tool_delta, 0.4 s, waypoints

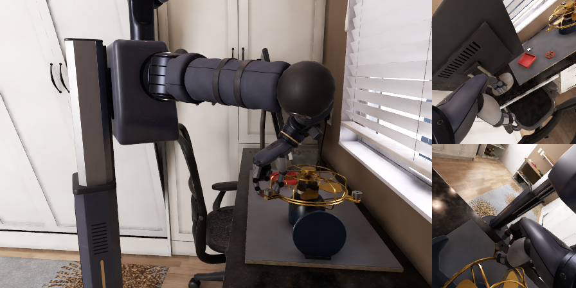R 135 311 775, 0 100 1, -99 0 -11, 19, tips 15 23 124, 15 71 125, 6 43 73, -10 41 65, -21 39 59. L -49 129 1359, 0 100 0, -100 0 8, 56, tips 15 -11 125, 24 -82 125, 6 -82 125, -10 -40 66, -22 -39 59. Base. Camera 454, 0 23 97, 100 2 0

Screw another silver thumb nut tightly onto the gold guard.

R500500500500500424501t500500500i500500500m500500500r500500501l500500500 L500500500500500500501t500500500i500500500m500500500r500500500l500500500 B500500500
